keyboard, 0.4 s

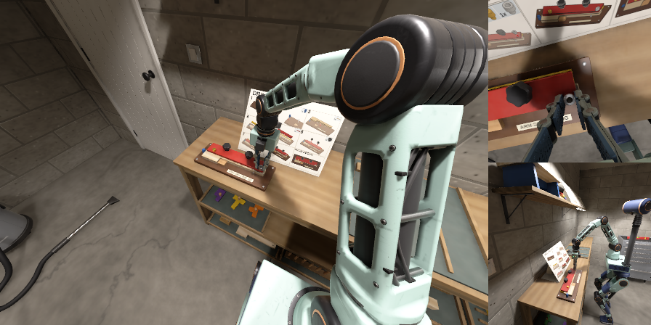R 74 537 459, 0 100 0, 90 0 -43, 21. Base. Camera 610, 0 75 66, 100 0 0

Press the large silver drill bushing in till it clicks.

> z15
